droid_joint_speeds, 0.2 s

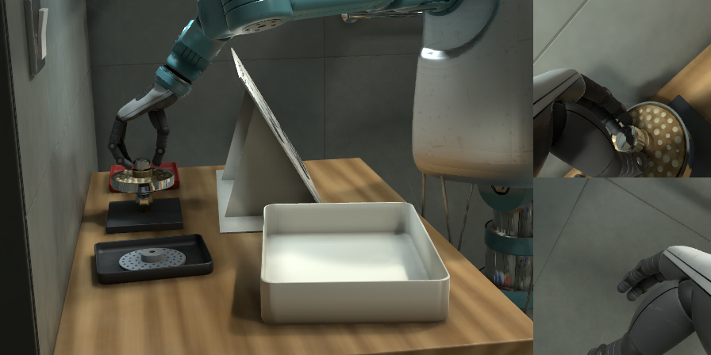R joints -15 28 -26 130 -45 -58 79, 402 -229 50, 54 2 -84, 78 -38 50, 70, tips 15 4 125, 21 89 125, 4 90 125. L joints 88 88 -102 111 43 -69 94, 413 540 111, -1 0 -100, -55 -83 0, 33, tips 15 -23 124, 21 -71 126, 4 -71 125. Torso joints 333. Base. Camera -837 1308 465, 74 -62 -26, -65 -76 -2

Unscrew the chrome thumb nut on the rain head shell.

[0.01, 0.00, 0.00, 0.02, 0.02, -0.01, -0.02, 0.27, 0.000, 0.000, 0.000, 0.000, 0.000, 0.000, 0.000, 0.000, 0.000, -0.10, 0.44, 0.07, -0.10, 0.44, 1.42, -2.05, 0.65, 0.000, 0.000, 0.000, 0.000, 0.000, 0.000, 0.000, 0.000, 0.000, -0.006, 0.000, 0.000, 0.00]
